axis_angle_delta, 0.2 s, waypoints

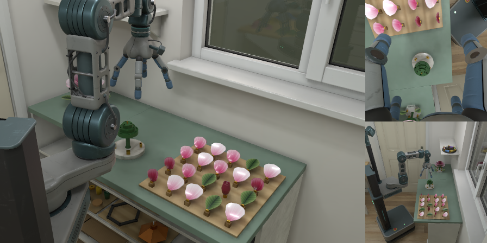R 463 -215 327, 0 0 -100, 0 100 0, 160, tips 0 -93 158, 93 0 158, 0 93 158, -93 0 158. Base. Camera -637 -338 771, 88 -2 -47, 1 -100 4

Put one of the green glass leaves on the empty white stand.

position: -0.2 0.0 0.1; rotation: -0.03 -1.00 -0.04 0.2; index: 0.0 0.0 0.0
base: 0.1 0.0 -0.9
